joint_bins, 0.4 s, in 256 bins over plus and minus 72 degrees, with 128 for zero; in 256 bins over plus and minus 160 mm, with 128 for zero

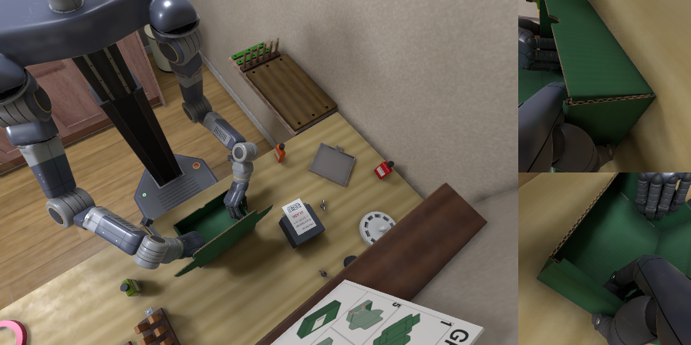R joints 18 40 -48 70 49 -84 -66, 508 -76 30, 8 -22 -97, -2 98 -22, 4, tips 16 39 122, 21 58 125, 5 58 123, -13 58 120, -27 58 109. L joints 26 4 -21 94 40 -66 -110, 500 150 22, 62 10 -78, -9 99 5, 5, tips 12 -38 123, 21 -57 124, 4 -58 125, -12 -58 121, -28 -57 109. Torso joints 658. Base. Camera 715 -14 953, -30 30 -90, 58 81 7

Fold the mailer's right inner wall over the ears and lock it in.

129 128 128 128 128 127 127 0 128 128 128 128 128 128 128 128 128 128 128 128 128 128 128 128 128 128 128 128 128 128 0 128 128 128 128 128 128 128 128 128 128 128 128 128 128 128 128 128 128 128
